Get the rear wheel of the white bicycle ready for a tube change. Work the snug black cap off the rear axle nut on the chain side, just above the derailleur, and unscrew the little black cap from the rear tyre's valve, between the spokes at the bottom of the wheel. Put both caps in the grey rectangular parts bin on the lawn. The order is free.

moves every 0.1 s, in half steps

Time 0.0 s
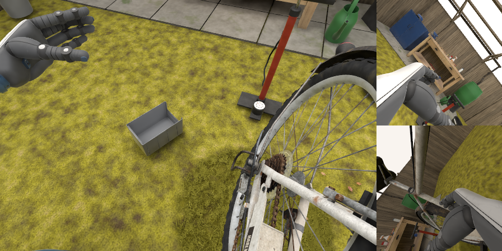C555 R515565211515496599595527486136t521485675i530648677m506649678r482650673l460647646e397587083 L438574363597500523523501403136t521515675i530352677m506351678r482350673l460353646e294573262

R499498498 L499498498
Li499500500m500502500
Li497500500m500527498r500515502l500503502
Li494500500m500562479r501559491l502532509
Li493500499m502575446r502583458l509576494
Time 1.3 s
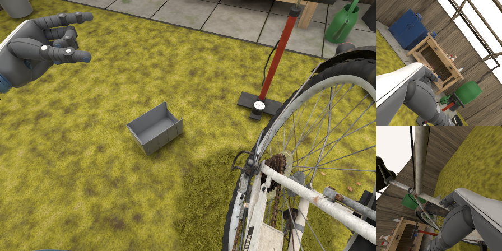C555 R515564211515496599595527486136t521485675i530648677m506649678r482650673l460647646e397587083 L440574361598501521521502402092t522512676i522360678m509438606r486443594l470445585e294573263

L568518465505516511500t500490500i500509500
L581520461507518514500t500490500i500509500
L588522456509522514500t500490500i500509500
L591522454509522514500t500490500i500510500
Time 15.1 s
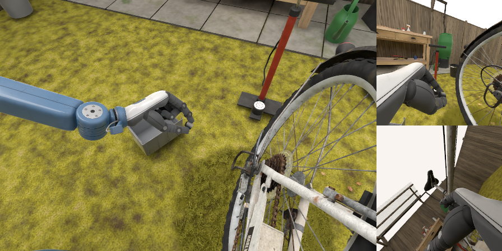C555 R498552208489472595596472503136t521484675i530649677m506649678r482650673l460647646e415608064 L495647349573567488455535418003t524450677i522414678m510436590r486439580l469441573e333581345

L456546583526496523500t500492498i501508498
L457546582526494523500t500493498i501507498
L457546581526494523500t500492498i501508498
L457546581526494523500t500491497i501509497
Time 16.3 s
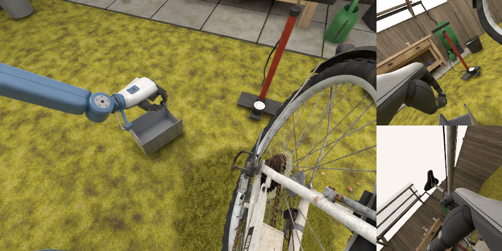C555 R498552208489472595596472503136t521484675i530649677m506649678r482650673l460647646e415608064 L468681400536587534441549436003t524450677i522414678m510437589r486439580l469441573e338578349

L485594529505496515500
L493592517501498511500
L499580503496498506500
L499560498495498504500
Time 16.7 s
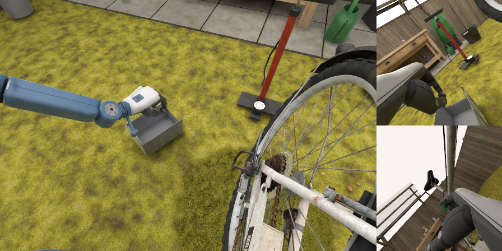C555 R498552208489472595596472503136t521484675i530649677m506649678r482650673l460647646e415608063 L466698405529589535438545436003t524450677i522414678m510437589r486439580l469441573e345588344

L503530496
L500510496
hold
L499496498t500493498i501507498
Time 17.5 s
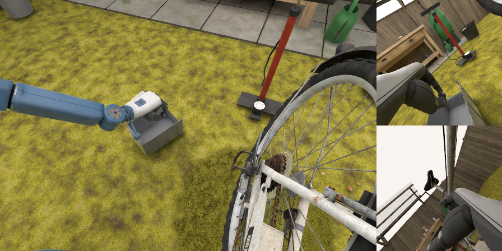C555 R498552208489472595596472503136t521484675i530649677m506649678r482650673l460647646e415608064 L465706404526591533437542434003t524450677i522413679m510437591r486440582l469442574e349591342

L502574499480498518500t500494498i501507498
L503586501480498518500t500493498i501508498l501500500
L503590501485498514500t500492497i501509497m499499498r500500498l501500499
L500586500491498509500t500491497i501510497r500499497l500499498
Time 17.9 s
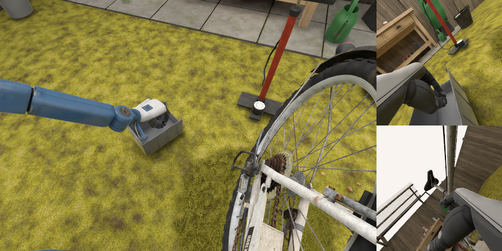C555 R498552208489472595596472503136t521484675i530649677m506649678r482650673l460647646e415608064 L465724404514597520434524429003t524450677i522414678m509437593r486440583l470442575e362596341

L500578500t500490497m500499497l500499498
L499564498t500489497i501510497
L499548498r499499499l500500499
L497528499m500500499r499499499
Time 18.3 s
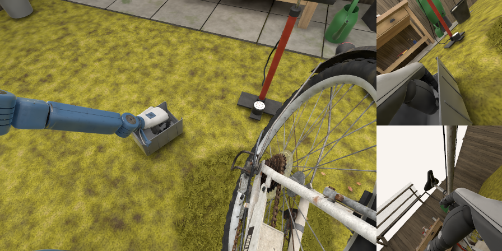C555 R498552208489472595596472503136t521484675i530649677m506649678r482650673l460647646e415608064 L465739404512598518434521428003t524450677i522414678m509436590r486439580l469441573e373605331

hold
Lt499490497i502511497r500500499
hold
hold
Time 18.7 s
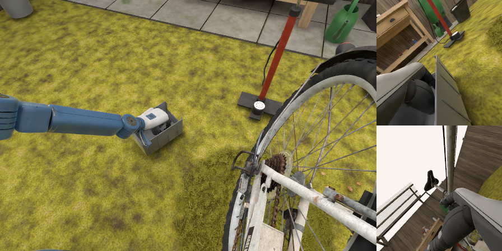C555 R498552207489472595596472503136t521484675i530649677m506649678r482650673l460647646e415608064 L465739403512598518434522428002t523448676i522413679m509436589r485439580l468441572e374606330

Lt499494498i501509497
Lt500498499i500503499
Lt500501500i499500500
Li500499500
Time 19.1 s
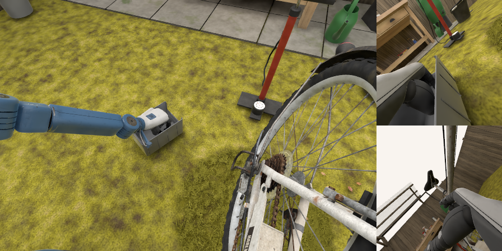C555 R498552207489472595596472503136t521484675i530649677m506649678r482650673l460647646e415608064 L465739403512598518434521428003t524448676i522411679m509436589r486439579l468441572e374606330

Lt500502501
hold
Lt500505501i500499500
Lt499510501i500497500m500502504r500502503l501502503
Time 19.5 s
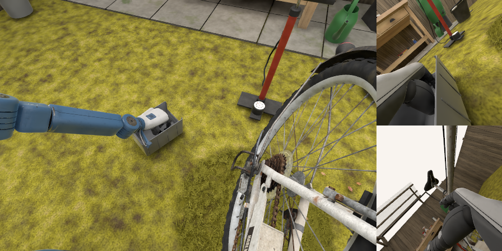C555 R498552207489472595596472503136t521484675i530649677m506649678r482650673l460647646e415608064 L465739403512598518434521428004t524448676i522409679m509436589r486439579l468441572e374606330

Lt498512501i500497499m500501506r500501505l500501505
Lt497514501i500499499m500504508r500504506l502504506
Lt497514502i500502500m499500509r500502508l501502507
Lt497515503m499500507r500500505
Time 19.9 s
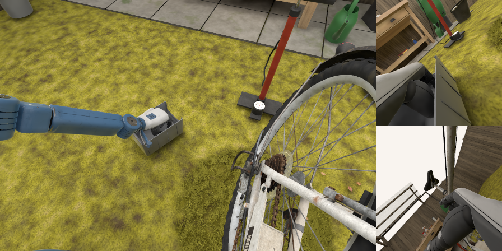C555 R498552207489472595596472503136t521484675i530649677m506649678r482650673l460647646e415608064 L466739404512598518434522428008t523453674i522407678m509440599r486443587l469445579e374607330

Lt497514503m500498505r500499505l500499504
Lt497515503m500500503r500500503l501500503
Lm500499503
Lt497515503r500501502
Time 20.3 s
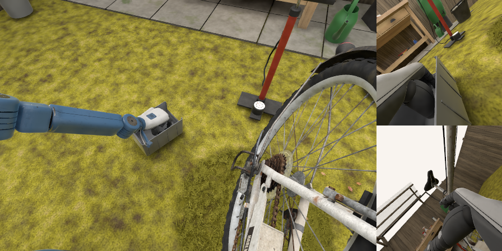C555 R498552207489472595596472503136t521484675i530649677m506649678r482650673l460647646e415608064 L466739404513598518434522428010t522455675i522409678m509439604r486442592l470445584e374606330

hold
Lt497515503
hold
L494494496t497514503
L494476496
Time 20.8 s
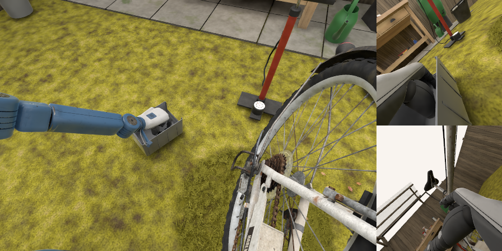C555 R498552207489472595596472503136t521484675i530649677m506649678r482650673l460647646e415608064 L466738404512598518434522428015t521460677i522409678m509438605r486443594l470445584e374606331

L496448497
L500418500t501497500i500502500
L497396499506502495500t502485498i500505499
L496388495511502490500t502483498i500506500e419448539
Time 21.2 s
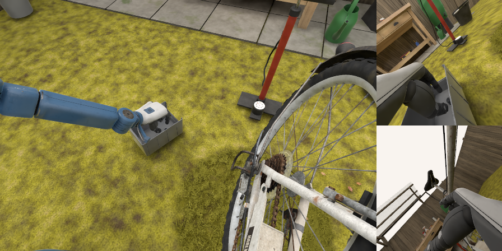C555 R498552208489472595596472503136t521484675i530649677m506649678r482650673l460647646e415608064 L465728404512597519435523428022t519467679i522410678m509438605r486443594l470445584e363596341

L495386494516502483500i500505500
L496382495521502479500t500493499i500504500
L501388484519502475500t500499499i500502499
L513396467512502474500t501496499i501505499m500500499r500500499l500499499
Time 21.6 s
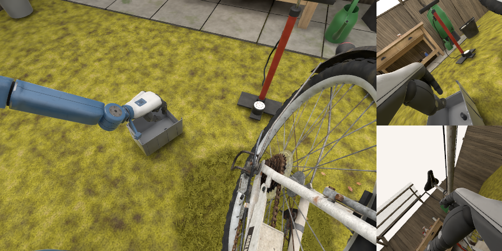C555 R498552207489472595596472503136t521484675i530649677m506649678r482650673l460647646e415609063 L465705403523592531437539432003t521452677i522417678m509438605r486443594l470445584e346589344

L531424445499504474500t500499500i500501500m500501500r500500501l500499500
L547454427483504475500r500500501
L555482411471504476500t500496499i500504499m500500498r500500498l501500499
L558494408467504478500t500499500i500499500m500500501r500500499l501501500
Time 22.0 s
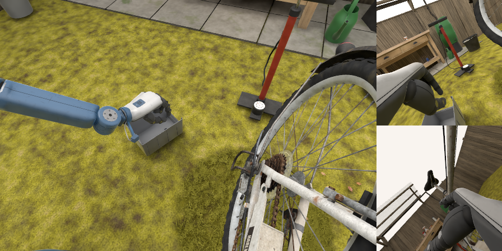C555 R498552208489472595596472503136t521484675i530649677m506649678r482650673l460647646e415609064 L474692389540588524444545430000t521449676i523420678m509438604r486443594l470444584e342588343

L559498410466504481500t500498500i500501500m500500501
L558500408466504481500t500501501i500497501r500500501l500500501
L558502408467504482500
L556502409467504482500
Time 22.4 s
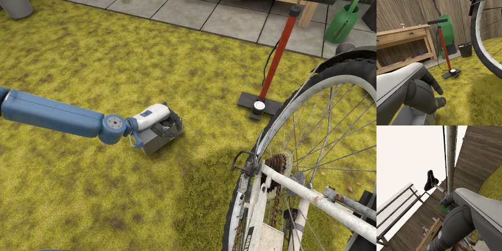C555 R498552208489472595596472503136t521484675i530649677m506649678r482650673l460647646e415609064 L486693370552585503448534422000t521449677i523418678m509438605r486443594l470445584e344594339

L559502410466504481500e518542463
L556502409466504481500e517548456
L556504409466504481500e520550453
L557504411466504481500e524552449
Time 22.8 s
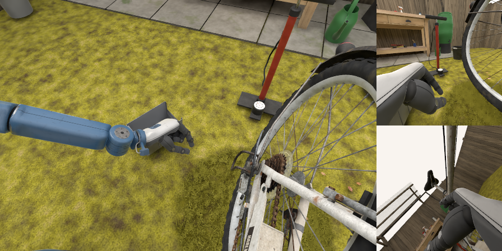C555 R498552208489472595596472503136t521484675i530649677m506649678r482650673l460647646e415609064 L499694350562576482449522417000t521449677i523418678m509438605r486443594l470444585e348602332

L559506410466504481500e528554442
L558506408467504482500e528558433
L560508412470502483500
L562510412470502483500
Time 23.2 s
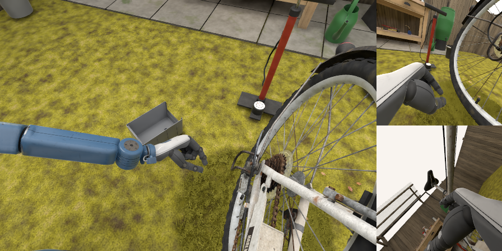C555 R498552207489472595596472503136t521484675i530649677m506649678r482650673l460647646e415609064 L510694334569564466449510415000t521449677i523418678m509438605r486443594l470444585e354613319

L568514421476502487500
L572516432482502491500
L576518446490500494500
L574522456494500496500
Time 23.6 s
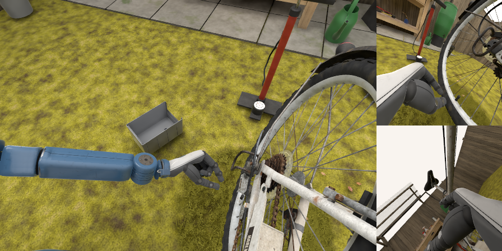C555 R498552207489472595596472503136t521484675i530649677m506649678r482650673l460647646e415609064 L526697317574551455448500415000t521449677i523418678m509438605r486443594l470444585e366622306

L566518466
L551516478
L530508488
L512502497
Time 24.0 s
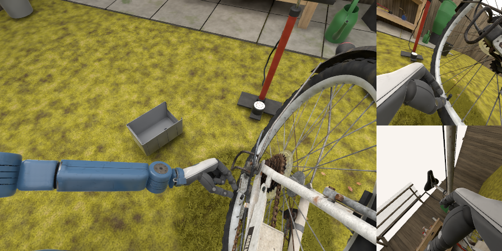C555 R498552207489472595596472503136t521484675i530649677m506649678r482650673l460647646e415609064 L536701311574550454448499415000t521449677i523418678m509438605r486443594l470444585e378625298

hold
hold
hold
L510500493t500498500i500502500
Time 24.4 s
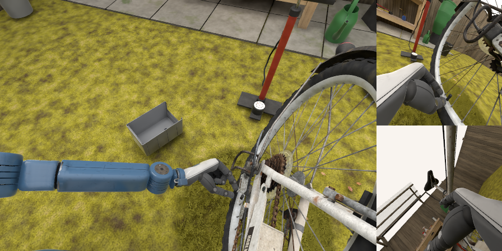C555 R498552207489472595596472503136t521484675i530649677m506649678r482650673l460647646e415609064 L537701311574550455448500414000t521449677i523418678m509438605r486443594l470444585e378625299

L523500487t500495499i500504499m500500499
L532498483t500498500i500501500m499500500
L531496485i500500501
L526498485m500500501
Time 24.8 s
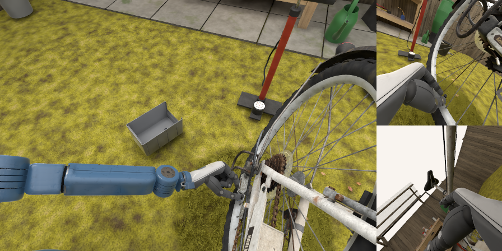C555 R498552207489472595596472503136t521484675i530649677m506649678r482650673l460647646e415609064 L543701308574550455448500415000t521446677i523419679m508438605r486443594l470444585e383626297

L521498488i500501500
L514496493
hold
L506496495t502492498i501508498m500500498r500500499l500500499
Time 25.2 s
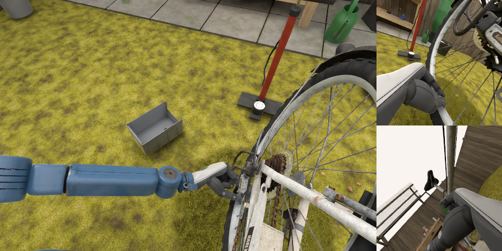C555 R498552208489472595596472503136t521484675i530649677m506649678r482650673l460647646e415609064 L544701308574550455448500414000t520448677i523421678m509438606r486443594l470444585e385626296

R498498501 Lt503484495i503515495m500501495r500500496l501500496
R499498498 L508496494t504478492i504521492l501499496
R498498501 L506496495t504479493m500500495r500500496l501499496
Lm500500495r500500496l501499496
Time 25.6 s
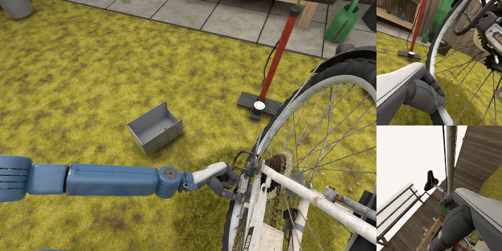C555 R498552207489472595596472503136t521484675i530649677m506649678r482650673l460647646e415609064 L544702308574551455448500414000t519446676i524422678m509439599r486443589l470443580e385626297

L508496494m500500496r500500496
Lm500500496r500499496l500499497
Lt505480493m500500496r500499496l500499497
Lm500500496r500499496l500499497
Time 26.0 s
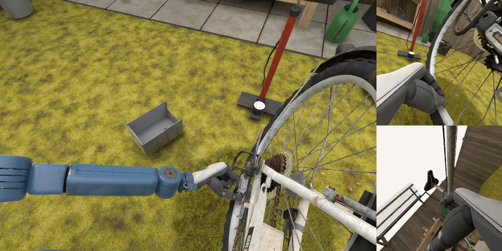C555 R498552207489472595596472503136t521484675i530649677m506649678r482650673l460647646e415609064 L544702308574551455448500414000t520446676i524422678m509439594r486442583l470442575e385626297

Lm500499496r499499497l500499497
hold
Lm500499497r499498498l500499498
Lm500498498e512498497
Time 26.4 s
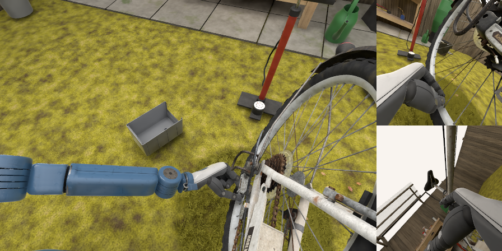C555 R498552207489472595596472503136t521484675i530649677m506649678r482650673l460647646e415609064 L544702308574551455448500414000t520446676i524422678m509437590r486441580l469441572e385626297

hold
Lt505480493r500498499e512496506
Le511496513
Le512492516
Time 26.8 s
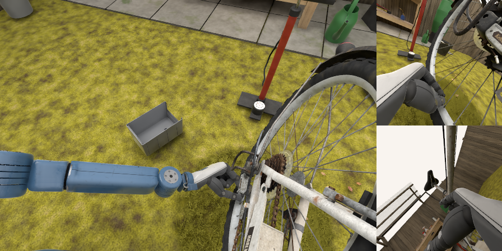C555 R498552208489472595596472503136t521484675i530649677m506649678r482650673l460647646e415609064 L544702308574550455448500414000t520445676i524422678m509436589r486439579l469441572e385624299

Le513490518
Le514486524
L510496493e517484532
L509494491499490498500e515486526
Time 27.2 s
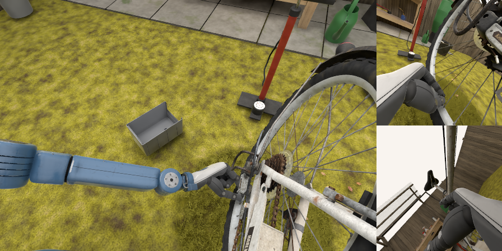C555 R498552208489472595596472503136t521484675i530649677m506649678r482650673l460647646e415608064 L544702308574550456449500414000t520446676i524422678m509436589r486439579l469441572e386622305

L507494488499474498500e512498503
L505496482499464498500
L505496482500460500500t507481493
L507496481500460500500
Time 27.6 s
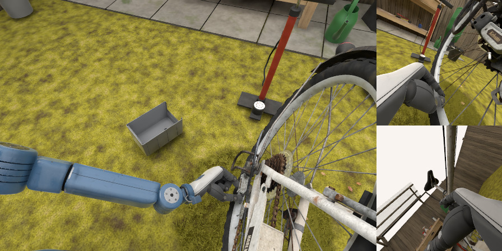C555 R498552208489472595596472503136t521484675i530649677m506649678r482650673l460647646e415609064 L544702308582550472468500405000t519445676i524422678m509436589r486439579l469441572e386623302

L507496483499458498500
L507496483499458498500
L509496482499460498500
L509496487500470500500
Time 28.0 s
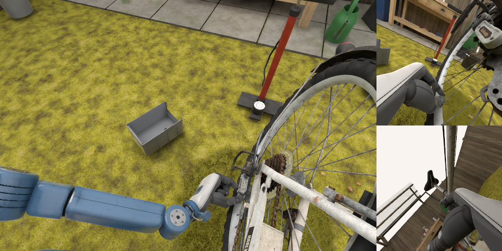C555 R498552207489472595596472503136t521484675i530649677m506649678r482650673l460647646e415609064 L544702307586551498498500400000t520443675i524421679m509436589r486439579l469441572e390628289

hold
Lt507484495
hold
hold
Lt504490497i501514495
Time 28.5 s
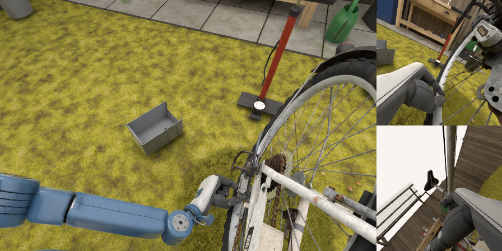C555 R498552207489472595596472503136t521484675i530649677m506649678r482650673l460647646e415609064 L544702307586551501501500400000t520443675i524420679m509436589r486439579l469441572e391628285

Lt501498499i500503499
L507496492t500501500i501500500
L502498495t501501500i501501500
L493498499499504498500t503505503i499504499m500502512r500503510l501503509
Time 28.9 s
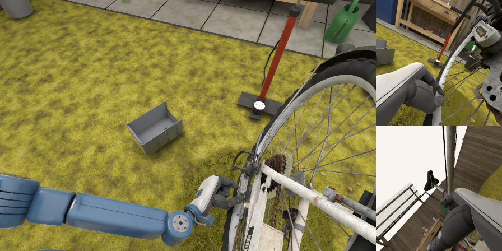C555 R498552207489472595596472503136t521484675i530649677m506649678r482650673l460647646e415609064 L544701306586551501501500400000t519442674i523417680m509436590r486439580l469441572e391628285

L486498509501518497500t503505502i499507498m500502516r500504514l501504513
L481498516502532499500t503500500i501509497m500501511r500502510l501502509
R497498499 L482498522500540500500t501496499m500500499r500500499l501499499e462474587
L483496526500542500500t500494498l501499496
